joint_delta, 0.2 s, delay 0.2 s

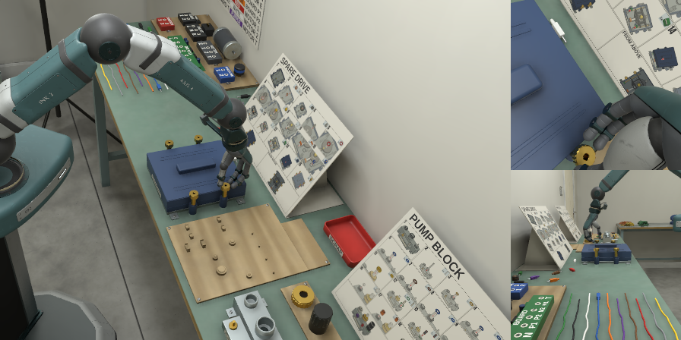R joints -37 43 91 34 -18, 500 336 81, -21 -38 -90, 55 72 -43, 28, tips 15 26 125, 24 69 126, 7 69 126. Torso joints 677. Base. Camera 782 -706 1109, -15 73 -67, 94 30 12

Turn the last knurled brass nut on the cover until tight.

R494572357689424499t500500500 B500500500
